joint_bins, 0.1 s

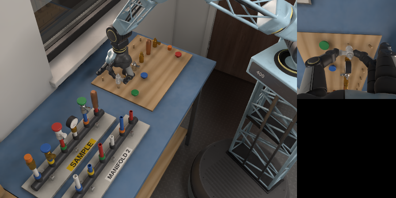R joints 36 57 -23 95 36 32 -14, 494 -566 88, 2 -4 -100, 41 -91 5, 39, tips 0 -33 175, 30 105 172, 0 29 177, -30 103 172. Torso joints 710. Base. Camera 1024 362 1154, -40 -52 -75, -81 59 2

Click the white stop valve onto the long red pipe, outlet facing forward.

127 125 127 129 127 130 129 40 128 128 128 128 128 128 128 128 128 128 127 128 128 128 128 128
